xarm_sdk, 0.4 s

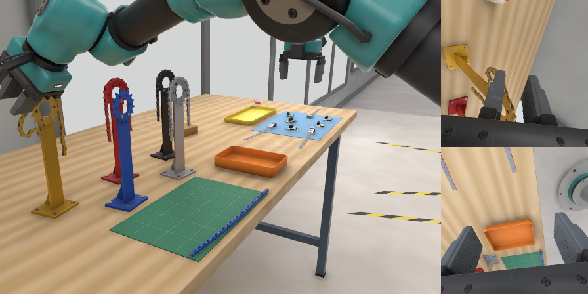R 663 -439 226, 0 -1 -100, -100 1 0, 94. L 913 258 246, 67 17 -73, 72 9 68, 25. Camera 276 618 377, 50 -81 -32, -85 -53 1
right.set_servo_cartesian([662.7, -439.2, 226.0, -179.7, -0.3, -90.7])
right.set_gripper_position(847)
left.set_servo_cartesian([913.1, 257.6, 245.6, 136.7, -3.4, 100.5])
left.set_gripper_position(230)

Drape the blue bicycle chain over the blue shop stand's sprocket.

right.set_servo_cartesian([662.7, -438.9, 226.1, -179.7, -0.3, -90.7])
left.set_servo_cartesian([877.0, 244.0, 225.4, 140.5, -0.2, 100.8])
